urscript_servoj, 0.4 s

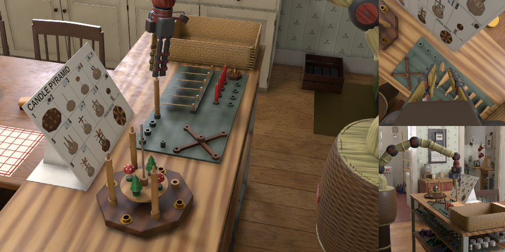R joints 21 40 19 55 9 62 -68, 764 -248 206, 10 10 -99, 68 -73 -1, 34. Torso joints 310. Base. Camera 365 1044 907, 18 -80 -57, -97 -23 2
servoj([0.3749, 0.7014, 0.3364, 0.9616, 0.1506, 1.0884, -1.1955])
rq_move(189)
set_torso([0.310])
set_base([0.000, 0.000, 0.0000])

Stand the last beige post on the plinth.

servoj([0.3706, 0.7230, 0.3627, 0.9706, 0.1458, 1.0251, -1.1977])
set_base([0.000, 0.000, 0.0001])
